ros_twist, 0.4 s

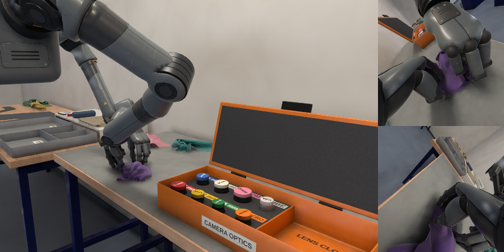R 375 74 18, 23 3 -97, 4 100 4, 27, tips 17 24 124, 25 67 125, 6 68 125, -13 40 67. L 459 68 18, -3 -5 -100, 6 100 -5, 34, tips 17 -19 124, 26 -70 124, 6 -69 124, -13 -40 67. Camera -160 -885 397, 67 71 -21, 73 -68 0

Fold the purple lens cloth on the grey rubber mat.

right_twist: {linear: {x: -0.001, y: -0.014, z: 0.000}, angular: {x: -0.01, y: 0.00, z: 0.00}}
right_gripper: {position: 0.011}
right_thumb: {thumb_x: 0.000, thumb_y: 0.014, thumb_z: 0.000}
right_index: {index_x: -0.002, index_y: -0.018, index_z: -0.001}
right_middle: {middle_x: 0.000, middle_y: -0.015, middle_z: 0.000}
right_ring: {ring_x: 0.000, ring_y: 0.000, ring_z: 0.000}
left_twist: {linear: {x: -0.001, y: -0.013, z: 0.001}, angular: {x: 0.00, y: 0.00, z: 0.00}}
left_gripper: {position: 0.009}
left_thumb: {thumb_x: 0.000, thumb_y: -0.006, thumb_z: -0.001}
left_index: {index_x: -0.001, index_y: 0.012, index_z: 0.000}
left_middle: {middle_x: 0.000, middle_y: 0.015, middle_z: 0.000}
left_ring: {ring_x: 0.000, ring_y: 0.000, ring_z: 0.000}
